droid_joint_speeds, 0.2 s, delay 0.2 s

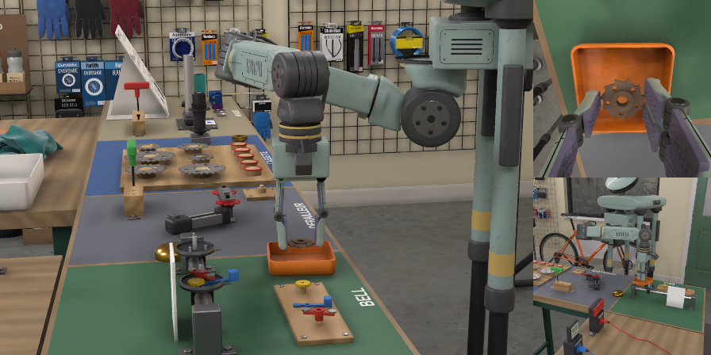R joints -1 106 -82 115 -72 91 19, 434 376 52, 0 0 -100, 99 15 0, 42. Torso joints 610. Base. Camera 309 1680 452, 13 -96 -23, -99 -13 -1

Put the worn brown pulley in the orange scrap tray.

[-0.01, -0.05, -0.09, 0.03, -0.09, -0.07, 0.02, 0.72, 0.000, 0.000, 0.000, 0.00]
